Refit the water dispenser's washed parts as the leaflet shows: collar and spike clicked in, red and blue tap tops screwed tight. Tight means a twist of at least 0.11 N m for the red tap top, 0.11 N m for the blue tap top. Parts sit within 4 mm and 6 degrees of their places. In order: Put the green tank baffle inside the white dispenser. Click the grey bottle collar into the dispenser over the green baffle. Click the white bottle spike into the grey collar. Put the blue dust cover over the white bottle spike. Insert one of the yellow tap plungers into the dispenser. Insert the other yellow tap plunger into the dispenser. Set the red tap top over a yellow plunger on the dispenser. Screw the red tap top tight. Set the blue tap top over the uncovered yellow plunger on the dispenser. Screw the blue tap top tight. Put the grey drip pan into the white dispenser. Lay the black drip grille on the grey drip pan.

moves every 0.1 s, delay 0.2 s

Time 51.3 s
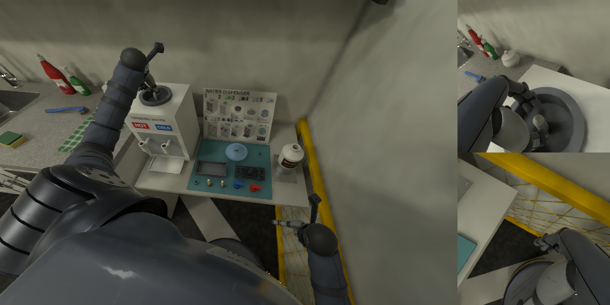C554 R557662282451581532585553496096t515488623i521606624m504606625r487607622l472604602e562631190 L419597406513595527578507438036t516478624i524427625m506427625r490459560l478460554e403594313 E528554

L548494486504503496500l500500502e514508506
L549501485503503496500r500500502e517512504
L548507485503503496500r500500502e519515502
L547515486503503495500r500500502l501500501e519518499
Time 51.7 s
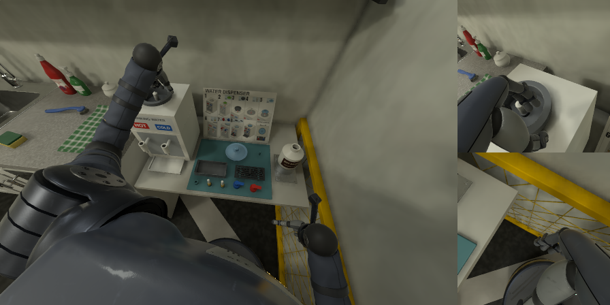C554 R557662282451581532585553496096t515488623i521606624m504606625r487607622l472604602e562631190 L438592400518593531576506436039t515480624i524427626m506426626r490459563l478460558e408595316 E528554

L545521487503503495500r500500502
L543525487504503495500
L541529487504502495500r500501501l500501501
L540532487503502496500
